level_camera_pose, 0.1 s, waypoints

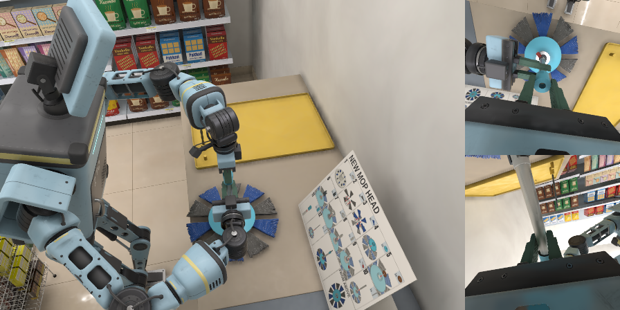R -58 878 698, -9 4 100, -100 0 -9, 18. L -58 820 693, 1 100 0, -10 0 100, 29. Base. Camera 1073, -4 73 69, 100 5 0
R486719425491504600400500491018 L485705423501600500490500600029 B500500500

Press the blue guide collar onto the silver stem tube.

R486719425491505599400500490012 L485707423501600500490500600024
